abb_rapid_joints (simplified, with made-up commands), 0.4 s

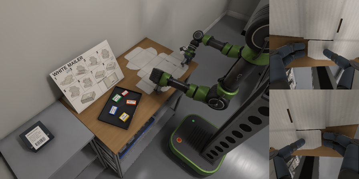R joints 3 -5 94 47 -91 87, 425 -140 5, 0 12 -99, 0 -99 -12, 44, tips 0 -31 129, 12 30 131, -12 30 131. L joints 8 -5 93 46 -95 83, 423 175 5, -1 -12 -99, 0 -99 12, 44, tips 0 31 130, 12 -30 131, -12 -30 131. Torso joints 751. Base. Camera 93 851 929, 40 -46 -79, -75 -66 1
T_ROB_R: MoveAbsJ [2.7,-5.3,93.8,46.9,-91.0,87.1], v10, fine, tool0;
T_ROB_R: g_MoveTo 43.6;
T_ROB_R: Set_thumb [0.0,-30.9,129.2];
T_ROB_R: Set_index [11.5,29.8,130.6];
T_ROB_R: Set_middle [-11.5,29.8,130.6];
T_ROB_L: MoveAbsJ [8.4,-4.8,93.3,46.4,-95.4,83.2], v10, fine, tool0;
T_ROB_L: g_MoveTo 43.6;
T_ROB_L: Set_thumb [0.0,30.9,129.5];
T_ROB_L: Set_index [11.5,-29.8,130.8];
T_ROB_L: Set_middle [-11.5,-29.8,130.8];
Set_torso [750.5];
Set_base [0.0,0.0,0.0];

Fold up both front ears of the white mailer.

T_ROB_R: MoveAbsJ [2.5,-5.1,92.3,46.9,-89.9,86.3], v20, fine, tool0;
T_ROB_R: g_MoveTo 44.3;
T_ROB_R: Set_thumb [0.0,-31.1,129.3];
T_ROB_R: Set_index [11.5,30.4,130.1];
T_ROB_R: Set_middle [-11.5,30.4,130.1];
T_ROB_L: MoveAbsJ [8.2,-4.6,91.7,46.3,-94.3,82.3], v20, fine, tool0;
T_ROB_L: g_MoveTo 44.0;
T_ROB_L: Set_thumb [0.0,31.4,129.7];
T_ROB_L: Set_index [11.5,-30.5,130.7];
T_ROB_L: Set_middle [-11.5,-30.5,130.7];
